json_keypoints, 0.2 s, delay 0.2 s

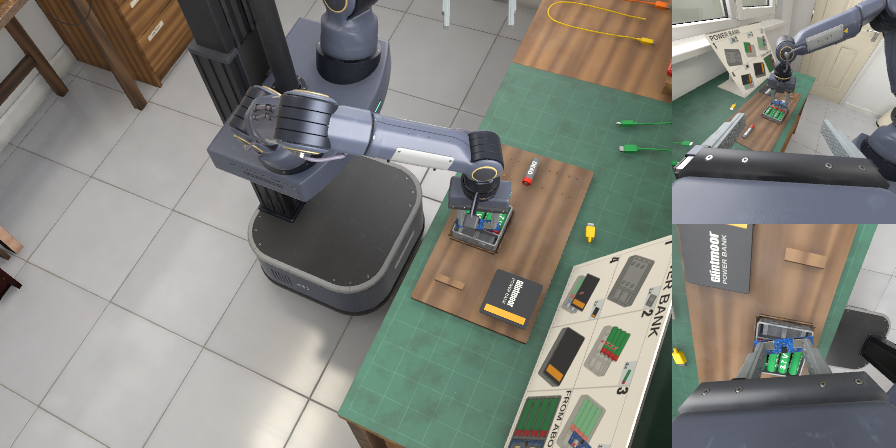R 529 -185 71, 0 0 -100, -96 -28 0, 52. L 407 101 301, 33 -85 -42, -92 -38 4, 110. Base. Camera 750 -836 1270, -34 38 -86, 87 46 -15
{"right": {"points": [528.9, -184.8, 191.4, 563.6, -174.8, 71.4, 494.3, -194.8, 71.3]}, "left": {"points": [367.0, 202.3, 351.4, 346.7, 76.0, 303.7, 466.9, 125.4, 299.0]}, "base": [0.0, 0.0, 0.000]}

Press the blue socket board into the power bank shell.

{"right": {"points": [529.3, -182.8, 182.5, 560.4, -182.6, 62.5, 497.8, -183.1, 62.6]}, "left": {"points": [366.9, 202.3, 351.3, 346.7, 76.1, 303.6, 466.8, 125.4, 299.1]}}
